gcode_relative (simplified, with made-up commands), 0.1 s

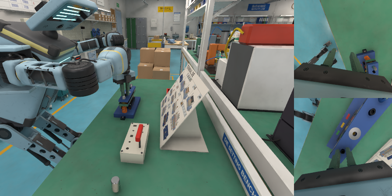R 496 -137 120, 1 1 -100, 85 53 1, 19. L 463 182 166, 0 -1 -100, 71 -71 1, 45. Base. Camera 506 -919 449, 13 90 -42, 99 -14 0

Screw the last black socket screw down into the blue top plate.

T1 G91 G1 X0.0 Y0.0 Z0.0 A-0.3 B-0.2 C12.5 S18.9
